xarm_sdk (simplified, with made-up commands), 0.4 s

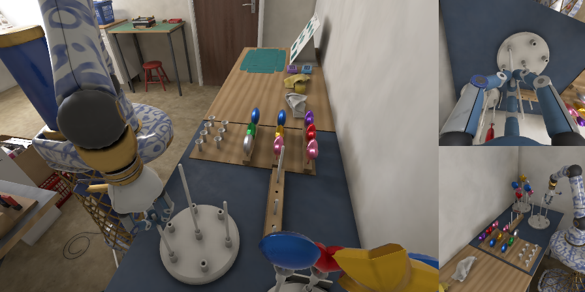R 385 -334 207, 3 6 -100, 25 97 6, 3, tips 0 -9 146, 8 5 148, -8 5 148. Base. Camera 601 -533 600, -23 73 -64, 97 24 -7
arm.set_servo_cartesian([385.2, -333.8, 207.5, 176.6, 0.6, 165.4])
arm.set_gripper_position(16)
arm.move_thumb(0.0, -8.7, 146.0)
arm.move_index(8.5, 4.7, 147.6)
arm.move_middle(-8.4, 4.7, 147.5)
base.move(0.0, 0.0, 0.0)

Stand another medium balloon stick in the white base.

arm.set_servo_cartesian([385.3, -334.8, 192.5, 176.6, 0.6, 165.4])
arm.set_gripper_position(0)
arm.move_thumb(0.0, -2.6, 142.8)
arm.move_index(-5.2, 0.7, 140.3)
arm.move_middle(6.1, -0.1, 139.4)
base.move(0.1, 0.1, 0.0)
